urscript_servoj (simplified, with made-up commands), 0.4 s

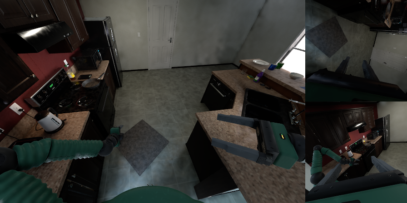R joints 39 -18 -20 120 61 109 75, 306 -216 1611, 51 81 -28, 83 -55 -9, 110. L joints 65 46 65 141 29 -42 -149, 535 227 1231, 77 0 -64, 64 1 77, 48. Torso joints 915. Base. Head 0 43. Camera 117 0 1908, 73 0 -68, 0 -100 0
right: servoj([0.6892, -0.3099, -0.3448, 2.0913, 1.0675, 1.9072, 1.3086])
right: rq_move(0)
left: servoj([1.1294, 0.8023, 1.1282, 2.4629, 0.5011, -0.7367, -2.6047])
left: rq_move(144)
set_torso([0.915])
set_base([0.000, 0.000, 0.0000])
set_head([-0.0017, 0.7493])

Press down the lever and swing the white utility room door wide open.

right: servoj([0.6906, -0.3119, -0.3474, 2.0923, 1.0660, 1.9104, 1.3076])
left: servoj([1.1324, 0.8009, 1.1308, 2.4671, 0.4995, -0.7389, -2.6027])
set_base([0.059, -0.005, 0.0001])
